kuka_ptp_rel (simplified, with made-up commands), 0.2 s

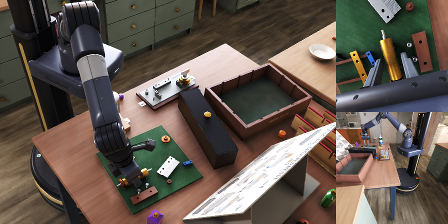R joints 40 61 51 16 72 72, 550 -340 871, 12 23 -96, 89 -46 0, 40. Torso joints 482. Base. Camera 885 -810 1745, -31 62 -72, 87 50 5

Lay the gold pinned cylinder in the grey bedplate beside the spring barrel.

PTP_REL {A1 -0.21, A2 -0.03, A3 -0.18, A4 -0.53, A5 0.21, A6 0.46}
GRIP(0.0)
